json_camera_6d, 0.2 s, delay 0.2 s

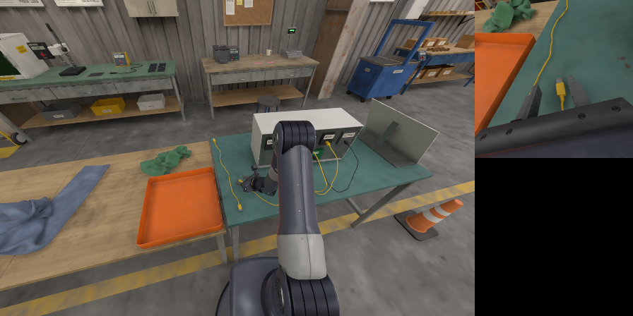R 21 127 896, -56 0 83, 72 -48 49, 47. Base. Head 0 45. Camera 760, 0 -71 -70
{"arm": {"position": [0.021, 0.127, 0.896], "rotation": [-0.399, -0.875, -0.275, 0.723, -0.484, 0.493], "gripper": 0.047}, "base": [0.000, 0.000, 0.000], "head": [-0.001, 0.781]}

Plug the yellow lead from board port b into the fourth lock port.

{"arm": {"position": [0.024, 0.130, 0.905], "rotation": [-0.402, -0.873, -0.277, 0.729, -0.488, 0.479], "gripper": 0.033}, "base": [0.000, 0.000, 0.000], "head": [0.001, 0.780]}
